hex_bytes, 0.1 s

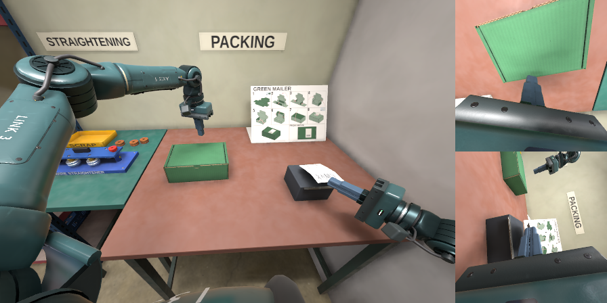R 300 324 296, -62 9 78, -6 -100 7, 0. L -108 296 544, 6 100 7, -93 3 36, 0. Base. Camera 454, 0 59 81, 100 0 0

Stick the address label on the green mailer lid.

826807845800800800FFF800800800800800800FC9800800800
